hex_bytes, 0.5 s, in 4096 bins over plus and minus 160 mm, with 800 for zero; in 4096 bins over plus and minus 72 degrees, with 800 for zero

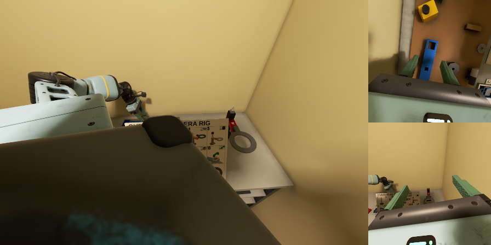R 297 28 32, -2 7 100, 98 -20 3, 110. L -269 523 612, 32 95 0, 2 0 -100, 56. Base. Head 57 43. Camera 1399, 0 69 73, 100 0 0

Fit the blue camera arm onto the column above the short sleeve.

80080080080080080000073C800A2E8008008007D7800800800800800
